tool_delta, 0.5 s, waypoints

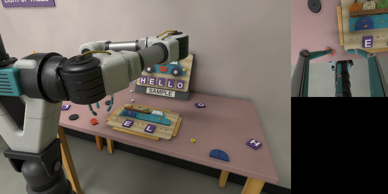R -235 458 735, 0 100 0, 55 -1 -83, 60, tips 0 -36 199, 31 18 199, -32 18 200. Base. Camera 546, -1 47 88, 100 1 0

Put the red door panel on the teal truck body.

R486467528500500449509t500496501i504502501m497502500 B500500500
